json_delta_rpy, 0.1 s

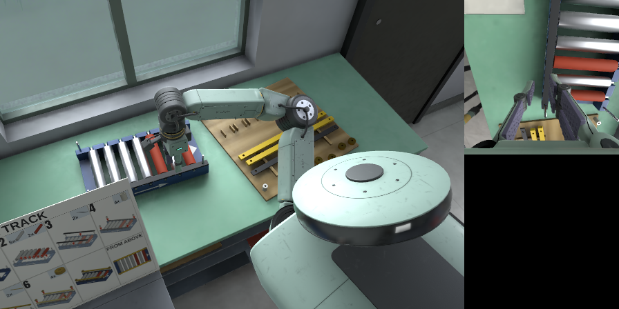R 619 103 126, 1 1 -100, 98 -19 1, 26. Base. Camera 34 403 1083, 44 -39 -81, -60 -79 5

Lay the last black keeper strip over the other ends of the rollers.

{"arm": {"position": {"x": -8.0, "y": -22.5, "z": 0.4}, "rotation": {"roll": -0.1, "pitch": 0.0, "yaw": 0.5}}}
